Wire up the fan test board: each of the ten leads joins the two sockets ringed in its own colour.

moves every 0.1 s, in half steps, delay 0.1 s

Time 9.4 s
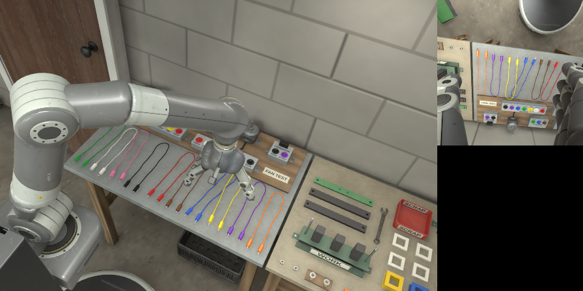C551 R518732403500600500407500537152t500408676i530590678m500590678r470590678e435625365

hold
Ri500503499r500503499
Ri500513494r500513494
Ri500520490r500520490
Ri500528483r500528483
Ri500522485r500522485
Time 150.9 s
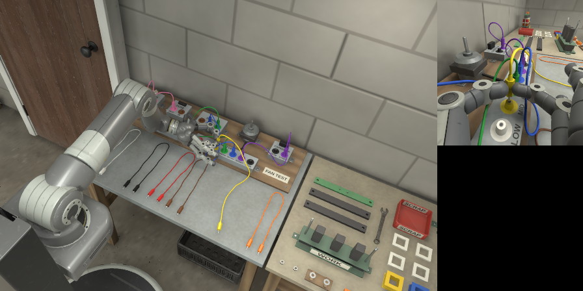C551 R519804504597517480480500402004t500485659i530594677m500512662r470594677e448710463

R494506500
R490504503
R490502503
R492502500
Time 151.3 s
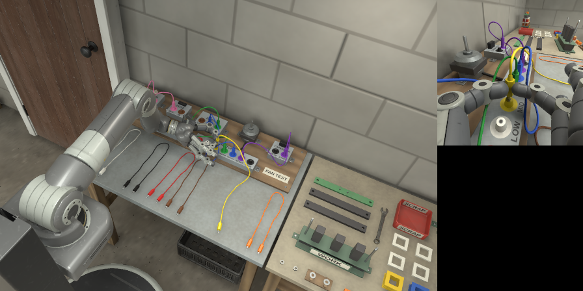C551 R518805504597517480480500402004t500485659i530594677m500512662r470594677e448710463

hold
R494502502
hold
hold
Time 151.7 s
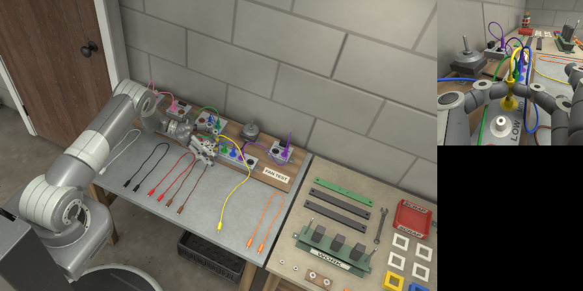C551 R518805504597517480480500402004t500485659i530594677m500512662r470594677e447711463

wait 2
R494504502t500513492i500502499m500479487r500502499
R492506502t500519487i500503498m500471478r500503498
R490508501t500521485i500502499m500468475r500502499
R490510501m500467474
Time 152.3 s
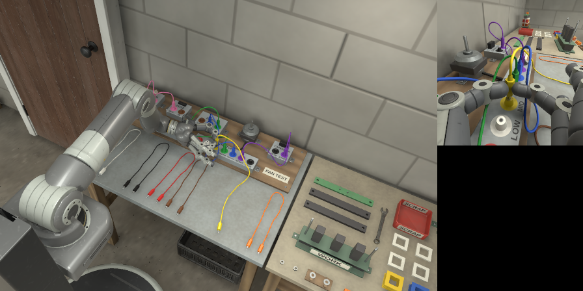C551 R518805504597517480480500402004t500485659i530596676m500512662r470596676e447711463

R490512503i500499500r500499501
R490514503e504510499
R492514502
R492516500
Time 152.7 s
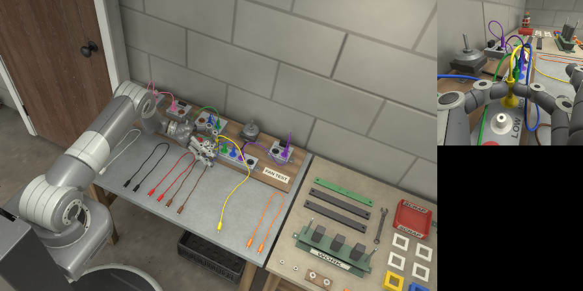C551 R518806504597517480480500402004t500485659i530595676m500512662r470596676e447712463

R492518500
R492520500
R492520500
R492520500
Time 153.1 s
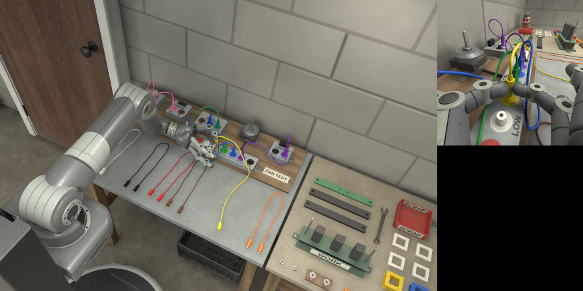C551 R518808504597517480480500402003t500486659i530595676m500513662r470595676e447714463

hold
hold
R492512500
R492508500
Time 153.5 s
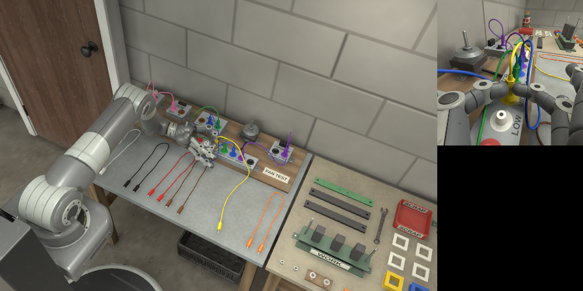C551 R518808504597516481480500402003t500486659i530595676m500513662r470595676e447714463

R492506500
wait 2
R496504501t500519486i500503499m500469476r500502499
R498500501t500509492i500514493m500483487r500514492
Rt500498497i500518490m500500495r500523486
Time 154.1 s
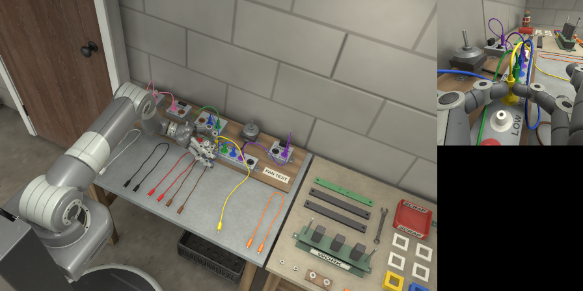C551 R518808504597517480480500402004t500486659i530597675m500513662r470596676e447714463

Rt500494499i500522486m500506498r500519489
Rt500493499i500518487m500507498r500516489
R496498501t500494500m500507500r500510492
R490492503t500497500i500506495m500503500
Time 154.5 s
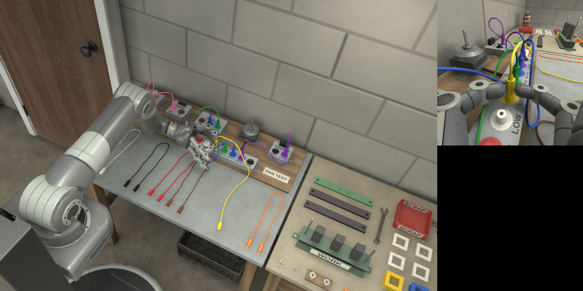C551 R517808504597518481480500402014t500480658i530621660m500518660r470620662e447713463

R480482503
R463458508m500499500
R452436505t500501500e483438499
R460432476495494504500
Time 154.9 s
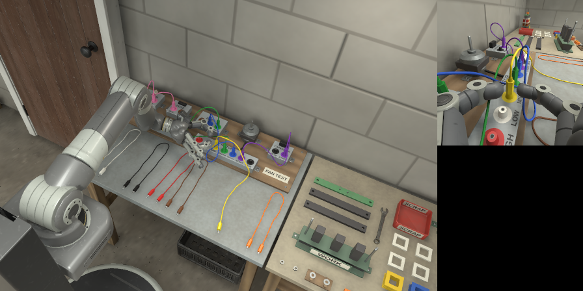C551 R511801506597518481481500402018t500478658i530625657m500520660r470624658e445708464

R479442441488488508500
R498464413483484513500
R512482397482480518500e547410447
R522494388482478524500e565412430
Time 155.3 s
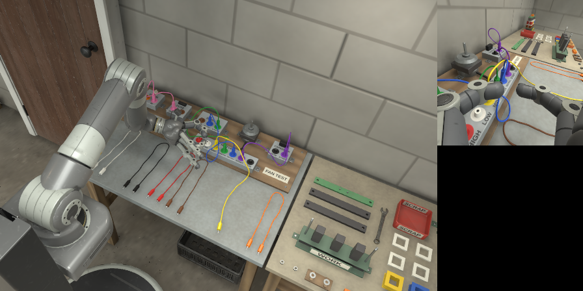C551 R507791492597524490492489401016t500479658i530625657m500519660r470624657e447688459

R526498385484476532500e573408411
R524498393487476537500e574408394
R521500405492476538500
R522502415492474540500
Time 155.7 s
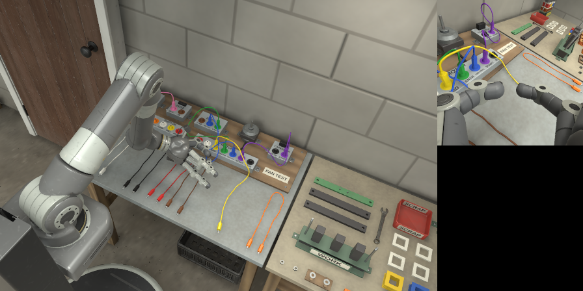C551 R512791469589546504515480403016t500479658i530625657m500519660r470624657e462668440

R520504424492472538500
R520504430491470536500
R519506434491470534500
R518506439488468530500
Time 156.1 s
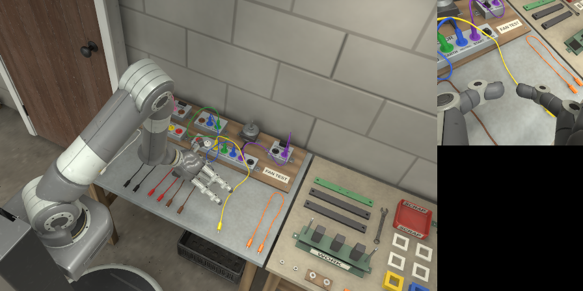C551 R516792452571568518541482410016t500479658i530625657m500519660r470624657e471652413

R518508445485466527500
R516510448482466526500
R519512449480466524500
R519516449476464525500
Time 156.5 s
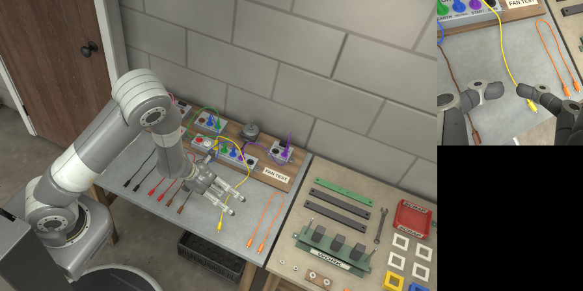C551 R518795440550583524565482426016t500479658i530625657m500519660r470624657e471644395

R519520449474462524500
R517526450471460523500
R516534448467458524500
R516546452463458525500
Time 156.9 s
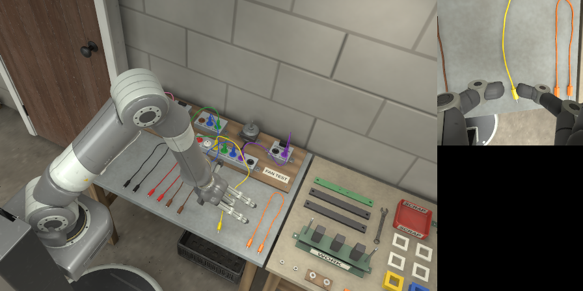C551 R521800428528594518587483453016t500479658i530625657m500519660r470624657e470643394

R515562456459458524500
R511568466468468517500
R505566480484484509500
R499546490494496502500
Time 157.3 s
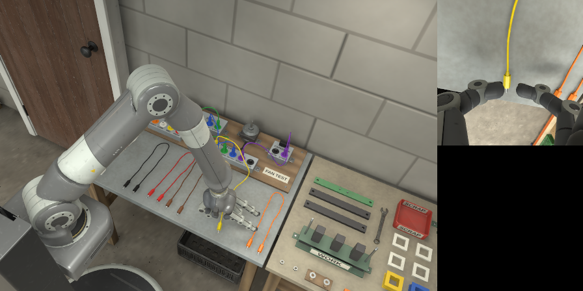C551 R524813419510599499598490482016t500479658i530625657m500519660r470624657e474654410

R499520496
hold
hold
R500502500
